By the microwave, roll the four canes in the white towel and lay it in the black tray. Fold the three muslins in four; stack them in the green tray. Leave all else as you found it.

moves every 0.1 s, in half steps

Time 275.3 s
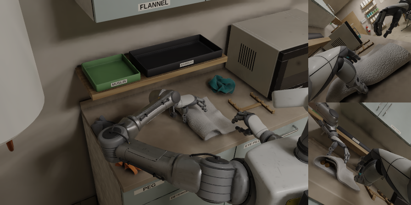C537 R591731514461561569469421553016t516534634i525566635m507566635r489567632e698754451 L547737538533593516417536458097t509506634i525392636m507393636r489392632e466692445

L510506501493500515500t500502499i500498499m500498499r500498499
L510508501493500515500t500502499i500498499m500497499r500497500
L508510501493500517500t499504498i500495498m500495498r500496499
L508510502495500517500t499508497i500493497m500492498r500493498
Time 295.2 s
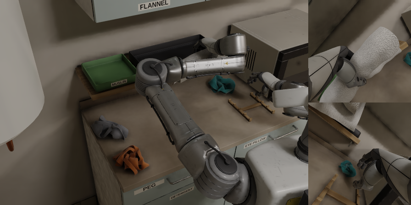C537 R619715562473581552463442573050t513518634i525584635m507584635r488584631e720708480 L552668548474592529542538417033t513482634i525432635m506432635r488428631e497641470

L495496503t502474495
L491496508500502500500t502474495
L487496515t502474495
L483496522502504501500t502474495
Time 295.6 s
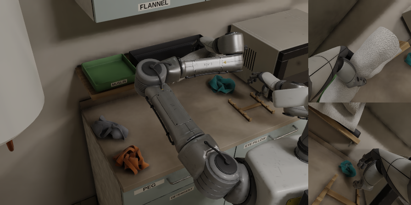C537 R619715562473581552463442573050t513518634i525584635m507584635r488584631e720708480 L550667551474592529541538417033t513482634i525432635m506432635r488428631e496641470

L479498527502506501500t502474495
L478498531502506501500t502474495
L474496534500506500500t502474495
L473496538502506501500t502474495
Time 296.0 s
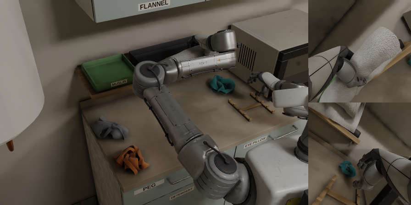C537 R619715562473581552463442573050t513518634i525584635m507584635r488584631e720708480 L545667558475592530537538415033t513482634i525432635m506432635r488428631e495643470

L473496538503506499500t502474495e497508501
L475498538503506499500t502474495e499506502
L475496538t502474495e501506503
L476498534502504501500t502474495
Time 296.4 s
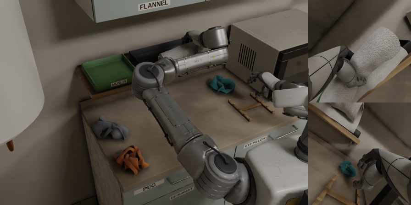C537 R619715562473581552463442573050t513518634i525584635m507584635r488584631e720708480 L540667567476592532534539414033t513482634i525433635m506432635r488428631e494644469

L479498533t502475495
L482498530t502475495
L483498528t502475495
L483500528500500500500t502475495
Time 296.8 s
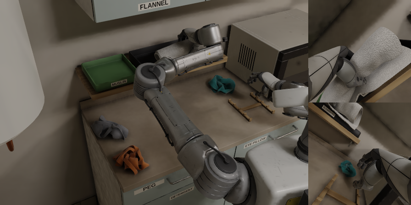C537 R619715562473581552463442573050t513518634i525584635m507584635r488584631e720708480 L537668573476591532533539414033t513482634i525433635m506432635r488428631e495646471

L483502528t502474495
L483504528499500497500t502474495
L483504528t502474495
L481504527498500499500t502475495
